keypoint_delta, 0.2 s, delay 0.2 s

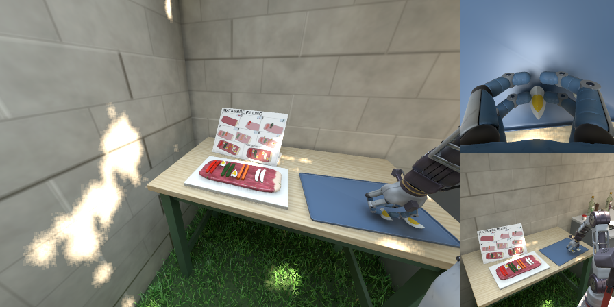R 549 436 402, 11 94 33, 95 0 -32, 12, tips 18 -17 129, 18 12 128, -18 18 130, -18 -18 130. Base. Camera 460, 0 46 89, 100 0 0

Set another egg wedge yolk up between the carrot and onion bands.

R500473500505499498497499501t500500500i500500500m500495498r500505498 B500500500
